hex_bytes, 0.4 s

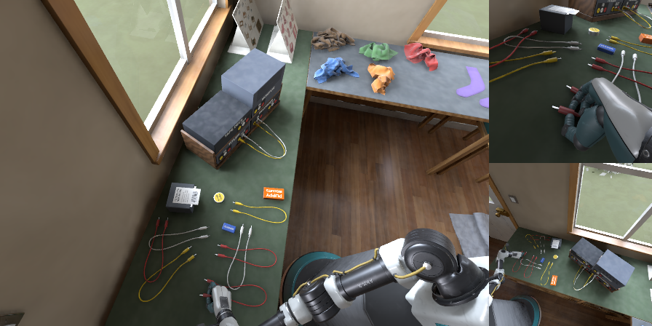R -112 1059 -34, -50 87 4, 8 0 100, 0, tips 18 35 105, 19 57 107, 6 43 67, -10 40 60, -21 40 54. Base. Camera 1054, 3 88 48, 100 -3 0

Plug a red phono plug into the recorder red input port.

8F08256E77F589281CFEB8008008007F981081380180D7E380B80A7EF7FC80B7F2800800800
